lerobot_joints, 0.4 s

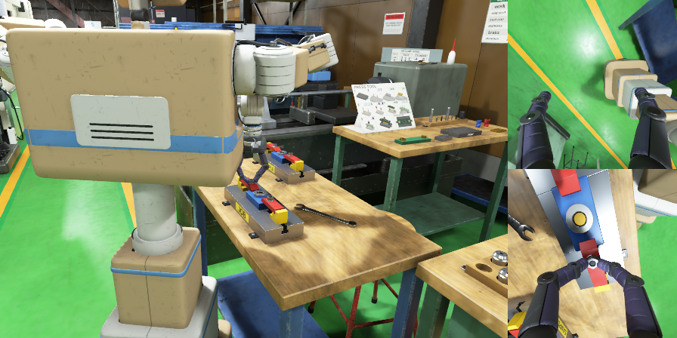R joints 99 28 -116 127 -68 -7 84, 286 -208 97, 0 0 -100, -20 98 0, 11, tips 0 -14 145, 0 14 146. L joints 128 61 -122 118 -83 16 -127, 325 399 220, 0 0 -100, 0 -100 0, 126, tips 0 75 146, 0 -74 147. Torso joints 590. Base. Camera -751 -318 520, 93 9 -35, 10 -99 1
{"right_j1.pos": 98.7, "right_j2.pos": 27.6, "right_j3.pos": -115.7, "right_j4.pos": 126.7, "right_j5.pos": -68.1, "right_j6.pos": -7.0, "right_j7.pos": 84.4, "right_grip.pos": 9, "right_thumb_x.pos": 0.0, "right_thumb_y.pos": -13.8, "right_thumb_z.pos": 145.1, "right_index_x.pos": 0.0, "right_index_y.pos": 14.2, "right_index_z.pos": 145.7, "left_j1.pos": 127.7, "left_j2.pos": 60.9, "left_j3.pos": -122.1, "left_j4.pos": 117.8, "left_j5.pos": -83.1, "left_j6.pos": 15.7, "left_j7.pos": -127.2, "left_grip.pos": 100, "left_thumb_x.pos": 0.0, "left_thumb_y.pos": 74.6, "left_thumb_z.pos": 146.0, "left_index_x.pos": 0.0, "left_index_y.pos": -74.0, "left_index_z.pos": 146.6, "t1.pos": 590.5, "forward.pos": 0.0, "left.pos": 0.0, "turn_left.pos": 0.0}

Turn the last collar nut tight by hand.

{"right_j1.pos": 96.1, "right_j2.pos": 28.5, "right_j3.pos": -112.2, "right_j4.pos": 126.2, "right_j5.pos": -71.3, "right_j6.pos": -7.2, "right_j7.pos": 139.6, "right_grip.pos": 0, "right_thumb_x.pos": 0.0, "right_thumb_y.pos": 1.4, "right_thumb_z.pos": 138.4, "right_index_x.pos": 0.0, "right_index_y.pos": -8.4, "right_index_z.pos": 135.2, "left_j1.pos": 127.6, "left_j2.pos": 60.9, "left_j3.pos": -122.2, "left_j4.pos": 117.8, "left_j5.pos": -83.1, "left_j6.pos": 15.7, "left_j7.pos": -127.2, "left_grip.pos": 100, "left_thumb_x.pos": 0.0, "left_thumb_y.pos": 74.6, "left_thumb_z.pos": 146.0, "left_index_x.pos": 0.0, "left_index_y.pos": -74.0, "left_index_z.pos": 146.6, "t1.pos": 590.8, "forward.pos": 0.0, "left.pos": 0.0, "turn_left.pos": 0.0}
